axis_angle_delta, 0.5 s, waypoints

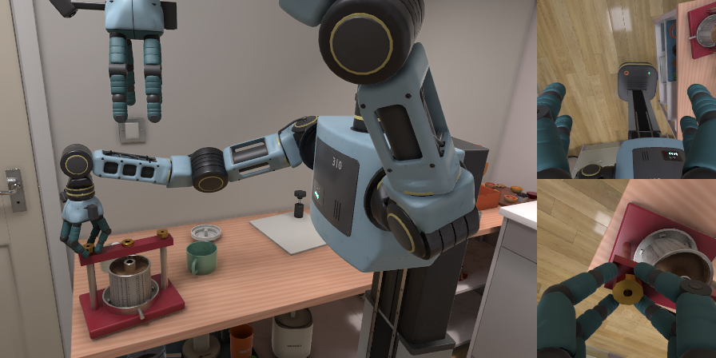R 625 -260 1008, 0 0 -100, -77 -64 0, 15, tips 19 -16 131, 19 15 131, -19 15 131, -19 -15 131. L 457 124 1414, 0 0 -100, 0 -100 0, 112, tips 19 66 131, 19 -66 131, -19 -66 131, -19 66 131. Base. Camera 423 655 1490, -25 -91 -32, -97 24 5

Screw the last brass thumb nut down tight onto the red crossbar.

right position: 0.0 -0.1 0.3; rotation: 0.01 0.00 1.00 71.5; gripper: 1.7; thumb: 0.0 0.0 0.0; index: 0.0 0.2 0.0; middle: 0.0 0.2 0.0; ring: 0.0 -0.2 0.0
left position: -0.1 -0.1 0.0
base: 0.0 0.0 0.0
